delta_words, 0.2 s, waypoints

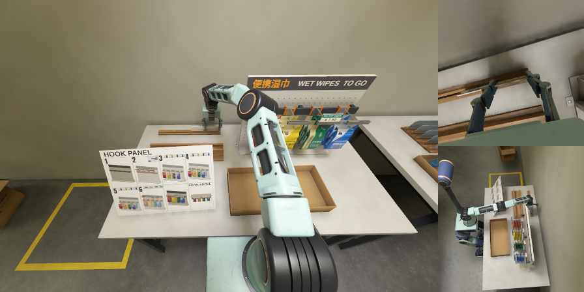R -41 662 742, -1 98 22, 100 1 0, 77. Base. Camera 714, 0 75 66, 100 0 0

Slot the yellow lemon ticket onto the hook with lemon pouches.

R up 5 tipaway 0 close 1 B500500500
